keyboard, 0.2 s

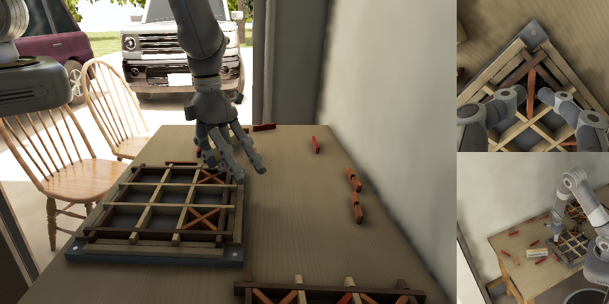R -36 323 603, 6 100 -6, 65 -9 -75, 14, tips 0 -21 176, 30 117 164, 0 17 178, -30 117 163. Base. Camera 396, -1 44 90, 100 3 0

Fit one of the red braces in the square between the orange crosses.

> r5 z3 thumb 0 -2 0 index 0 3 -3 middle 0 2 1 ring 0 3 -3
